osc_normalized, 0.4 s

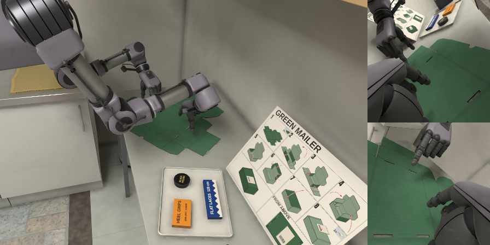R 514 -113 63, 2 10 -99, 17 98 10, 72, tips 15 -12 123, 26 105 125, 5 44 75, -11 40 66, -27 38 60. L 450 114 62, 2 -10 -99, -17 98 -11, 72, tips 15 12 123, 26 -105 125, 5 -43 75, -11 -40 66, -27 -38 60. Base. Camera -20 -855 722, 46 66 -59, 85 -53 7

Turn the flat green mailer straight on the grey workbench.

[-0.025, 0.011, -0.204, 0.000, 0.000, 0.000, -0.49, 0.000, 0.000, 0.000, 0.000, 0.000, 0.000, 0.000, 0.000, 0.000, 0.000, 0.000, 0.000, 0.000, 0.000, 0.000, -0.030, 0.009, -0.197, 0.000, 0.000, 0.000, -0.49, 0.000, 0.000, 0.000, 0.000, 0.000, 0.000, 0.000, 0.000, 0.000, 0.000, 0.000, 0.000, 0.000, 0.000, 0.000, 0.000, 0.000, 0.000]
